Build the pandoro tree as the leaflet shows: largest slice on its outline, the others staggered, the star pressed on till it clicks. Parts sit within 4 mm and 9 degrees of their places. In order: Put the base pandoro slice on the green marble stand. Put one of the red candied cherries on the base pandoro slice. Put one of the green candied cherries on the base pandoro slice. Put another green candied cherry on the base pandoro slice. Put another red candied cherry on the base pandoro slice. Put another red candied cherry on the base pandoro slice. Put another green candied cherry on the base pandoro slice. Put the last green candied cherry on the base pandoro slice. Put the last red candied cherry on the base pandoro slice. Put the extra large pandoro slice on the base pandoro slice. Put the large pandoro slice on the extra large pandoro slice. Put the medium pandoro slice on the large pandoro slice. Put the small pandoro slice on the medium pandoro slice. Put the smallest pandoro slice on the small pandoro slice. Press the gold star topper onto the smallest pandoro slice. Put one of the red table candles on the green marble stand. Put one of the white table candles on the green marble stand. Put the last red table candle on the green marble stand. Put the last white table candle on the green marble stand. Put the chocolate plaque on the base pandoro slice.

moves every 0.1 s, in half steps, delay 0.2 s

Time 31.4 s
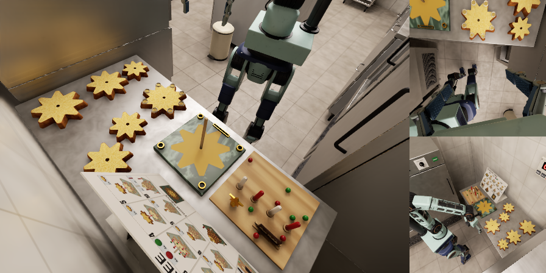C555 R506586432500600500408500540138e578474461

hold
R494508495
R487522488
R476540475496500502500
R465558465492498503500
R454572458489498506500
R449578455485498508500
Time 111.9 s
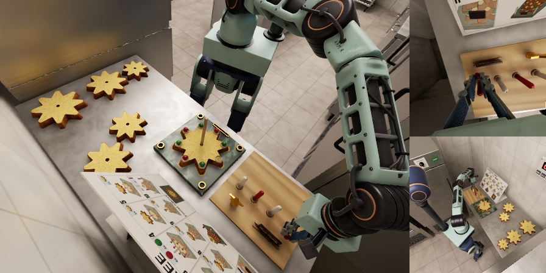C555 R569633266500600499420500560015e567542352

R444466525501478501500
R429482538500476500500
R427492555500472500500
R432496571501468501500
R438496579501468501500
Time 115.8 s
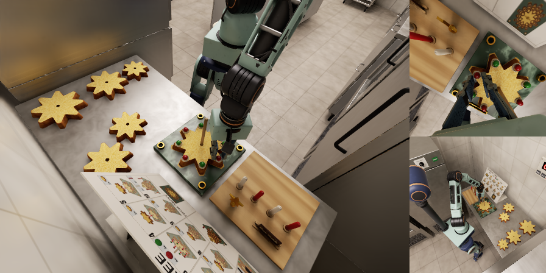C555 R523633322500600500401500490023e554498375

R421480503
R401494507
R393504510e448514477
R393508513
R396508518501502501500
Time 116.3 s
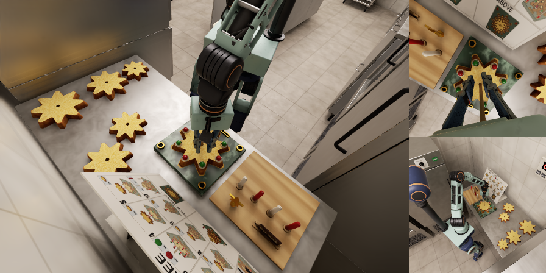C555 R507627323500600500401500490023e545496374

R396508524
R395508528499502501500
R395508534499502501500e442516492
R398508534499502501500
R400508535499502501513
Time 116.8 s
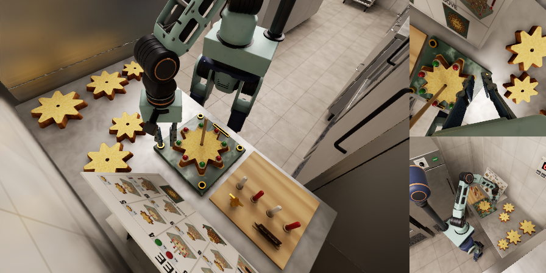C555 R475629329501600500400501491023e525502369

R400508538
R398508540501502501540
R398508540501504501540e439530498
R398508540499502501540e438530503
R403508541499502501540
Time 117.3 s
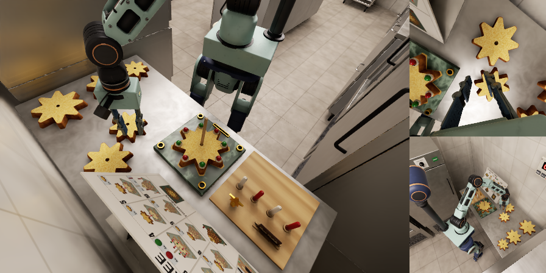C555 R447632339501600500400501493050e507508369

R400508544500502503540
R400510544501502501540
R401510542500502500539
R400508541499502501500
R400508541e436548522
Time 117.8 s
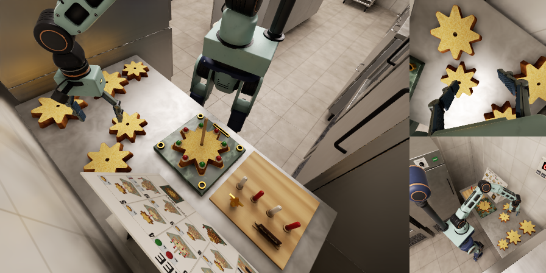C555 R420634351501600501400501495121e488518373

R403508541e437554524
R404508539499502501500
R401508542
R410510539500502503500
R425510531
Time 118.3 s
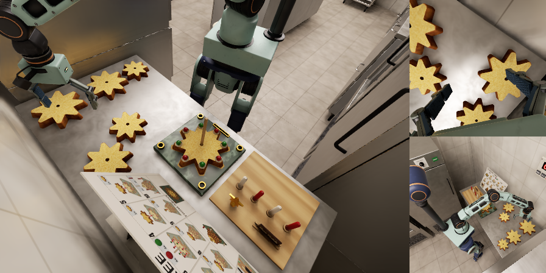C555 R393636362501600500400501497138e469535382

R440512524
R461516516
R480518506
hold
R499504499
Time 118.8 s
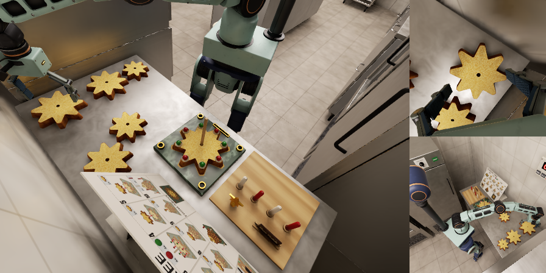C555 R377640369501600500400501497138e458550392

hold
hold
hold
hold
R501512499
R503524497
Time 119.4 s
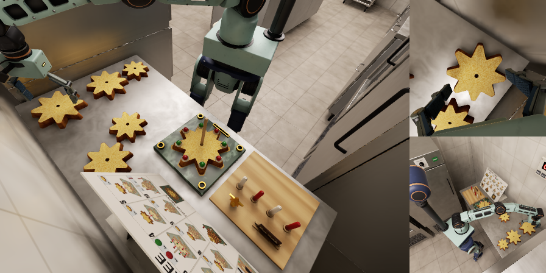C555 R376641369500600500400500497138e458550392

R503530494
R501526496
R501522499
R500516500
R500508500
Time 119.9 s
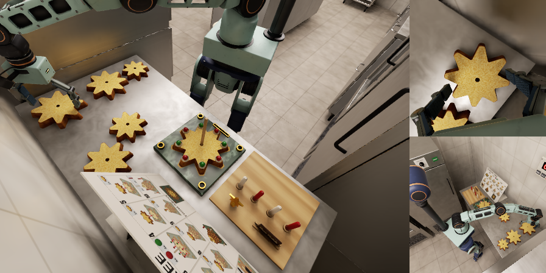C555 R377647368500600500400500497138e458553391

hold
hold
R500500500500500500491
hold
hold
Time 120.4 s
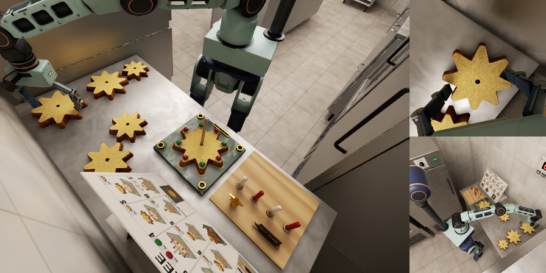C555 R377649368500600500400500497138e458554391

hold
hold
R500500500500500500496
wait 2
R500484500
R501462499
R510436495
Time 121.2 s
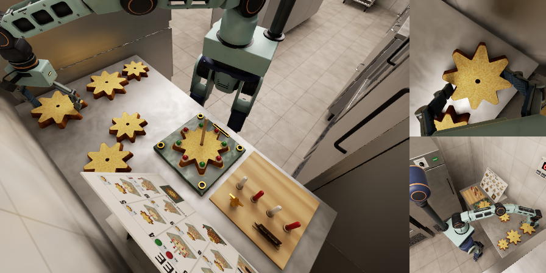C555 R377648368500600500400500497132e458553391

R524424495e526432481
R546422488e547412467
R570428483e562402462
R585440478e571406462
R591452478
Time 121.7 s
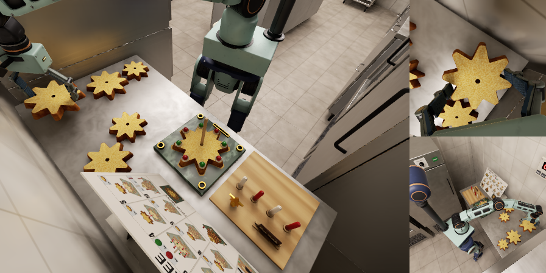C555 R384631366499600499400499497132e469532385

R595460473
R598464473
R599468475
R599470475
R598470473e575450496
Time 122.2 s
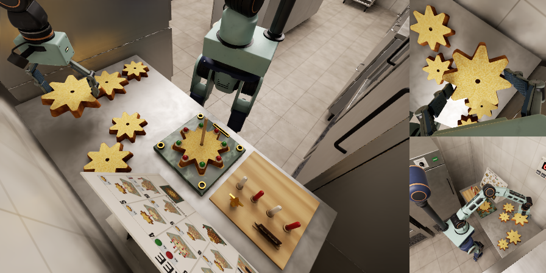C555 R409619360499600500400499497132e490510379

R598470473e575454498
R599470472e574456505
R598470473e571458511
R599468475e570460516
R598470473
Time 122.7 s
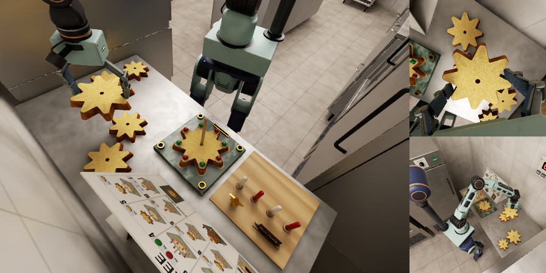C555 R437611353499600500400499497132e511496380

R599470472
R599470472
R598468473
R597468475
R597470475e548480533
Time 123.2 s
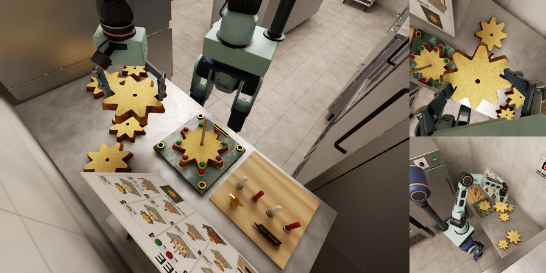C555 R464602346499600500400499497132e529486389

R599470475
R599472475
R595474473
R591482475
R587492477
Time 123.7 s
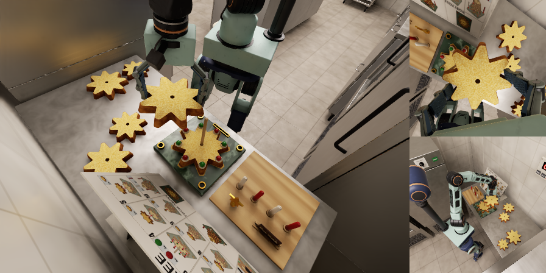C555 R491594339498600500400498497132e540480399

R570508483
R550522487
R527528492500500497500
R508522497
R500512500e508506488
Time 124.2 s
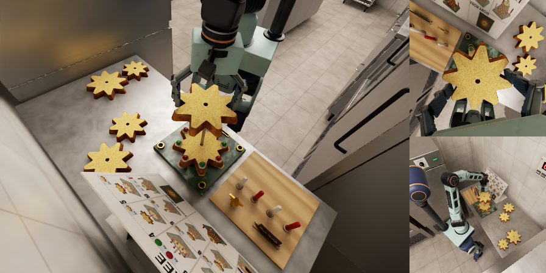C555 R509595334499600501400499497132e544480401

R500502500500500500500e508504494
hold
R500498500
hold
hold
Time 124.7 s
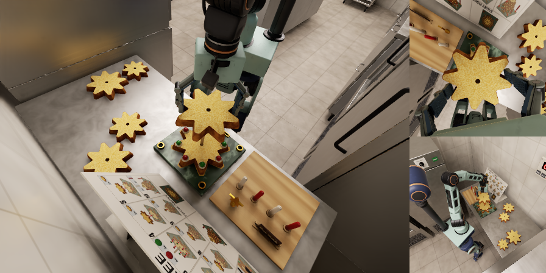C555 R510598333500600501400500497132e545481399

hold
R500502500
R499506499500498500500
R499510499
R499510499499498501500
R500510500
R501510501
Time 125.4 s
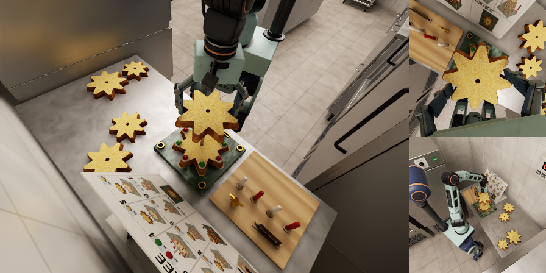C555 R510600333499600501400500496132e545482397

R500510500
R500506500
hold
hold
hold
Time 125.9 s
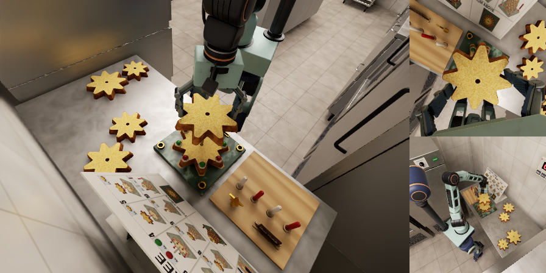C555 R510602333499600500400499496132e546482396

R500500500
R500508500
R499524501
R499544501
R500564500
R501576499
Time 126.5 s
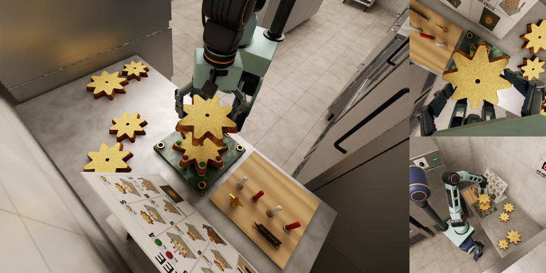C555 R509606334499600500400499496131e546484393

R500578500
R499576501
R500566500
R500552500
R500538500e497520473
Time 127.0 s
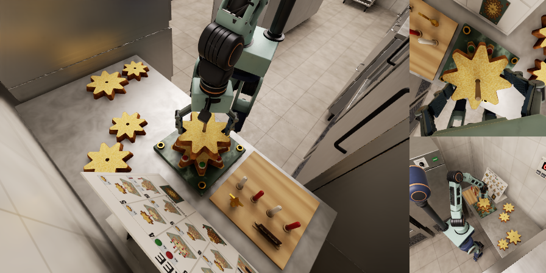C555 R509627334499600501400499496131e544492380

R499526501e499516480
R500520500
R500512500
R500504500
hold
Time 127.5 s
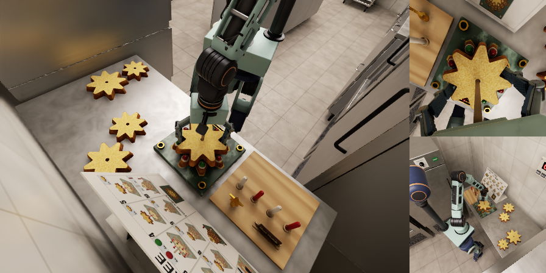C555 R509635334499600501400499496131e544495375

hold
R500500500500500500510
hold
hold
hold
hold
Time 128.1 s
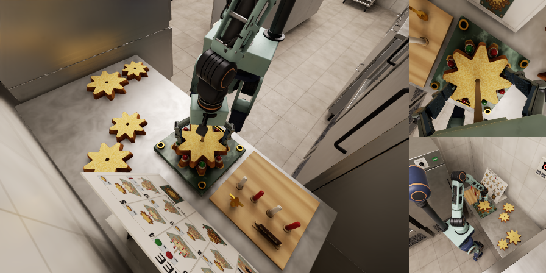C555 R509636334499600500400499496138e543496375

hold
R499484501
R495470506
R482470519
R467482535
R446492553
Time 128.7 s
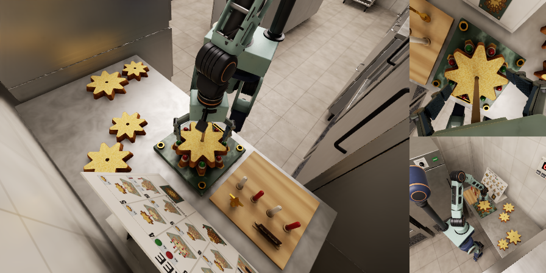C555 R508631336499600500400499496138e543493379

R431502569
R424508577
R421508580e450494513
R420508578500502500500
R421508577
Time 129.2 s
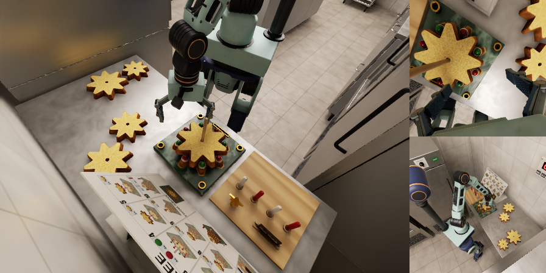C555 R489631354500600500400500496138e530489384

R417508576501502501500
R417508570
R412508569
R408508567501502501500e438514508
R409508563e441518508
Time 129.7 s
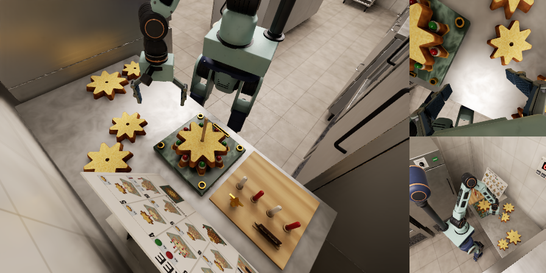C555 R466633374500600500400500497138e512490388

R406506560e438522511
R406506558500502500500e438524511
R402508556e435528511
R402508554e434532513
R402506551e437534515
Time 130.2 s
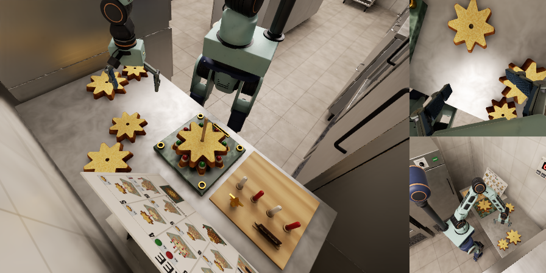C555 R441636390501600500400501498138e495496391

R404506548e441536517
R408508546500502503500e444538516
R421510541
R438512532
R461514519
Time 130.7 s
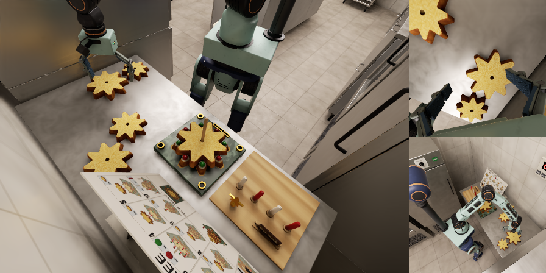C555 R416638403501600500400501499138e478507396

R481516509
R494512503
hold
hold
hold
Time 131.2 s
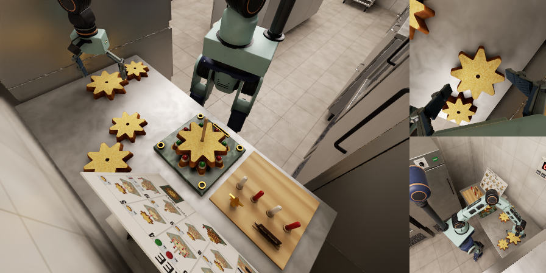C555 R410641406500600500400500499138e474511398

hold
R499514499
R499528499
R497534500
R499530499
R500524500
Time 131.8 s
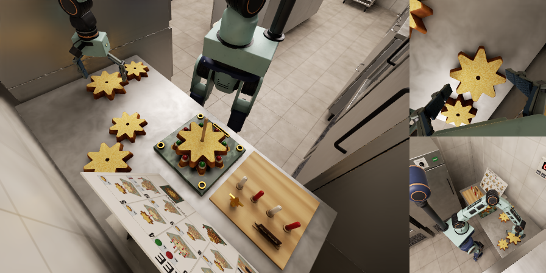C555 R410644406500600500400500499138e472512397

R500518500
hold
hold
R500500500
R500500500500500500485
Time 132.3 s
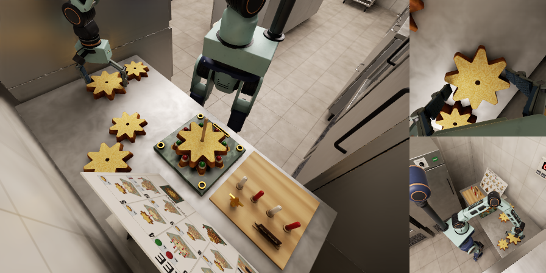C555 R410650406500600500400500499138e470516397

hold
hold
hold
hold
hold
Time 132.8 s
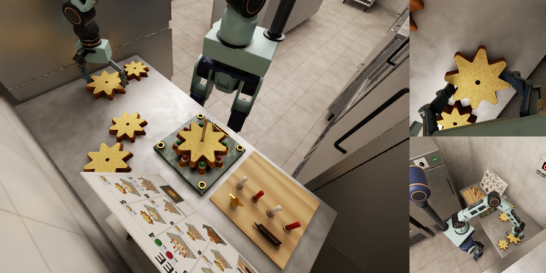C555 R410650406500600500400500499126e470516397

R500502500500500500496
hold
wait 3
R500484500
R501464499
R508440494
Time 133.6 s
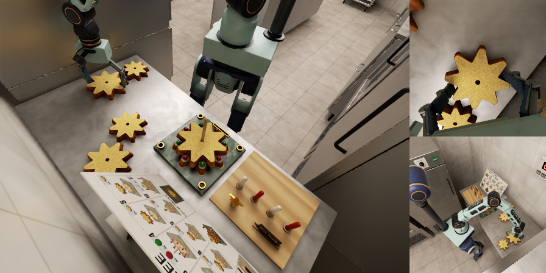C555 R410649406500600500400500499125e470515398

R519424488e544454491
R537422474501502499500
R555428458501504499500
R567442451501508499500
R573450447500508500500
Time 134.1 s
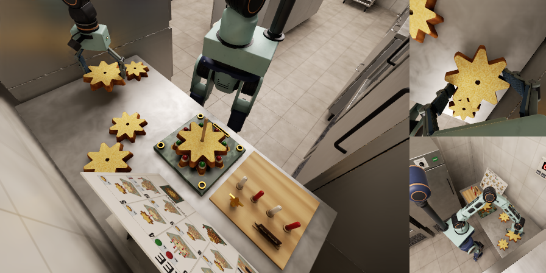C555 R416632401499600500400499500125e484502395

R577458443499508499500
R580464443500510497500
R581466441500510497500e572470490
R581468441501510499500
R582468440500510497500
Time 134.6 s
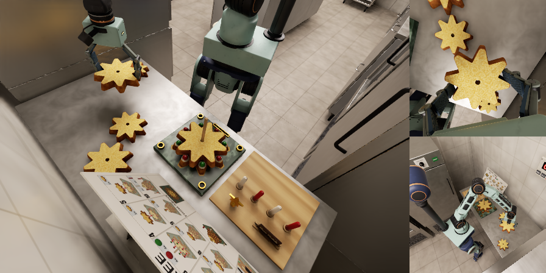C555 R436619386499600500400499509125e505490393

R580468443500510497500
R581468441500510497500
R578468442501510499500
R582468440501510499500
R581466441499510499500
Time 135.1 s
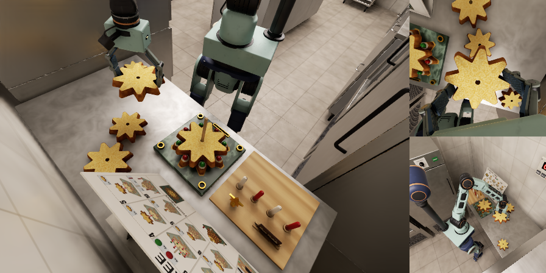C555 R459610370499600500402499519125e523483396

R581466441499510499500e546488521
R581468441500510497500
R578468442501510499500
R577468443500508500500
R580468443499508499500
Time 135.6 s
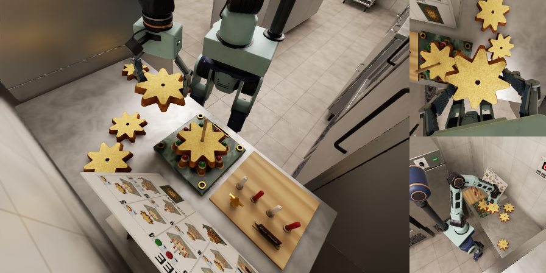C555 R481601354499600501404499528125e535479402

R580472443500508497500
R577480443500506497500
R569490449500504500500
R556506459e526510481
R540522471499502499500
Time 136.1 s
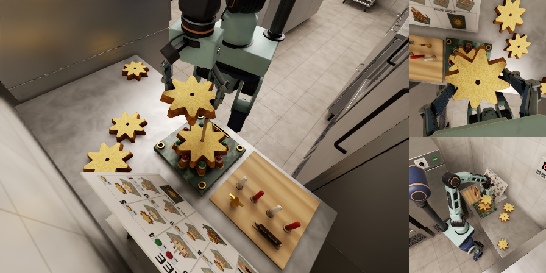C555 R502594339499600501406499535125e542479403

R521528484
R507522495
R500512500
R500502500
hold
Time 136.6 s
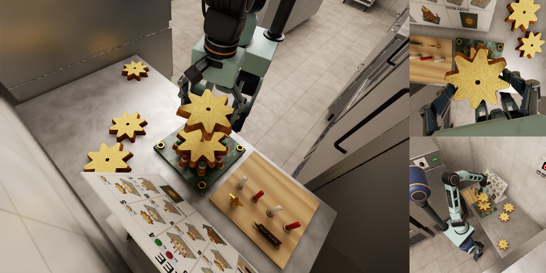C555 R510600334500600501407499536125e545481398

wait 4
R500502500
R500506500500498500500
R499510499
R499510499499498501500
R500510500
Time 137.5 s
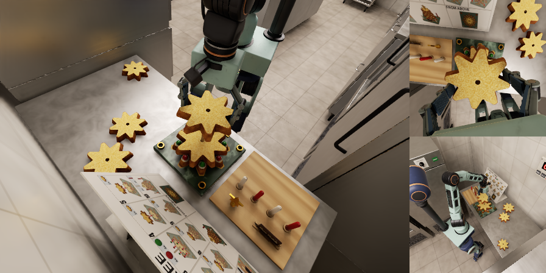C555 R510601334500600501406500535125e545482397

R501510501
R500510500
R500506500
hold
hold
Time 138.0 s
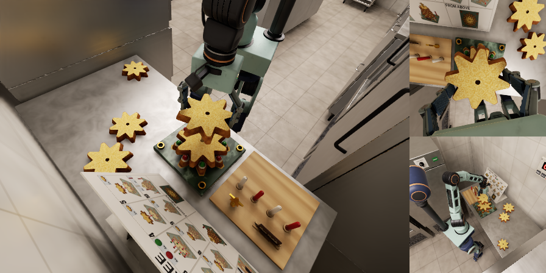C555 R510604333499600500406499535125e545482396

hold
R500518500
R500538500
R499560499
R500576500
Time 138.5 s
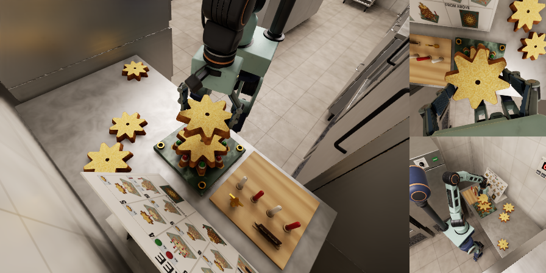C555 R510606334499600500406499535125e545484393

R499580501
R499570501
R500552500
R500536500
R501526501
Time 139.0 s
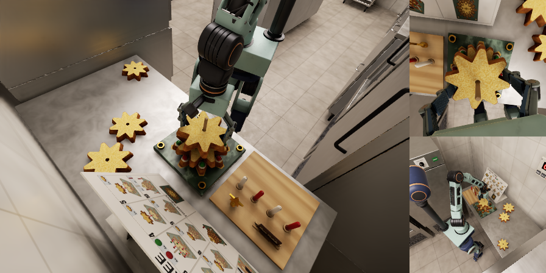C555 R509626334499600501406499535125e544491381

R500518500e504510487
R500508500
R500502500
hold
hold
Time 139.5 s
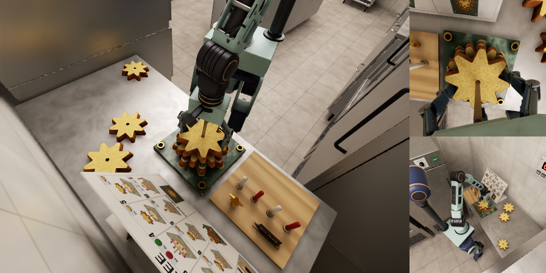C555 R509631334499600500406499535125e544493378

R500500500500500500511
hold
hold
hold
hold
